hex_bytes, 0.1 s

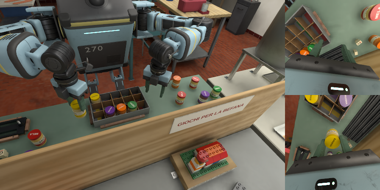R -224 461 383, 0 100 0, 91 0 -42, 44. L 83 501 510, -1 100 -1, 91 0 -42, 60. Base. Camera 631, 4 72 70, 100 -6 0

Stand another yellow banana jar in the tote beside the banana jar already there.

8E47F5810800800800AFC8D88E8802800800800733800800800
